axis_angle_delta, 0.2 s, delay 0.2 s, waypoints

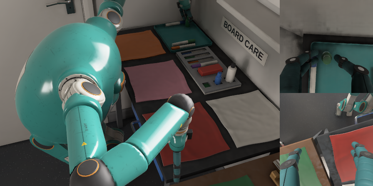R 370 -300 870, -1 0 -100, -13 99 0, 126, tips 0 -75 146, 12 74 147, -12 74 147. L 476 672 847, 29 11 -95, 37 -93 1, 40, tips 0 29 145, 12 -28 147, -12 -28 147. Base. Camera 306 -811 1622, -6 73 -68, 100 7 -1

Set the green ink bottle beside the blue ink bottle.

right position: -0.1 0.0 0.0; rotation: -0.08 -0.09 -0.99 0.5
left position: 0.0 0.0 -0.5; rotation: 0.72 0.69 0.06 0.7; gripper: 4.0; thumb: 0.0 0.0 0.0; index: 0.0 -0.1 0.0; middle: 0.0 0.1 0.0
base: -0.1 0.0 0.0
